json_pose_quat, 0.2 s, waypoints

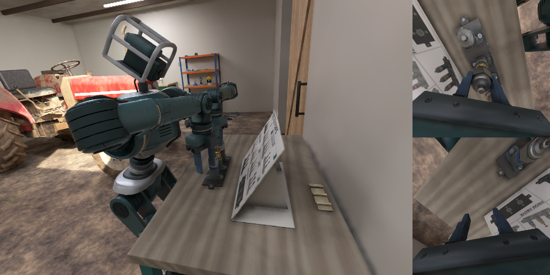R 324 -177 172, 1 0 -100, 45 89 0, 51. L 299 85 147, 0 -1 -100, -82 57 0, 38. Base. Camera 510 -735 495, -28 89 -35, 96 27 -9
{"right": {"position": [0.324, -0.177, 0.172], "rotation": [0.002, 0.232, 0.973, 0.002], "gripper": 0.051}, "left": {"position": [0.299, 0.085, 0.147], "rotation": [0.004, 0.464, -0.886, 0.002], "gripper": 0.038}, "base": [0.000, 0.000, 0.000]}

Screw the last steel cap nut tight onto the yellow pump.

{"left": {"position": [0.299, 0.086, 0.142], "gripper": 0.033}}
